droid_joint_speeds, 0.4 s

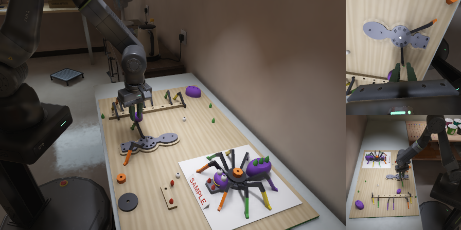R joints -22 39 102 6 41 -121, 454 106 907, -6 5 -100, -66 -75 0, 17. Torso joints 503. Base. Camera 708 -548 1399, -14 81 -57, 98 19 2

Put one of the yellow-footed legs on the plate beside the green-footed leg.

[-0.56, -0.16, 0.38, -0.07, -0.29, 0.80, 0.81, 0.000, 0.000, 0.000, 0.000]
